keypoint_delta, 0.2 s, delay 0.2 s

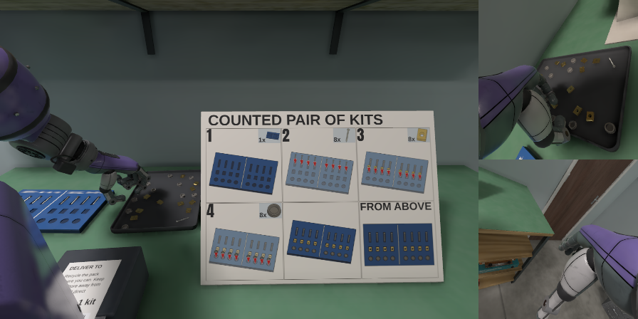R 424 130 -230, 12 98 12, 69 -17 70, 96, tips 15 -12 123, 21 106 124, 4 106 125, -13 107 122. L -267 333 457, 3 100 3, -67 4 -74, 12, tips 18 -28 106, 17 -66 108, 7 -43 74, -10 -40 66. Base. Head 45 27. Camera 369, 0 45 89, 100 0 0

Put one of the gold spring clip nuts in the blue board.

R500500500499500501499499501t500500500i500500500m500500500r500500500 L507503498499500499497501501t500500500i500501500m500500500r500500500
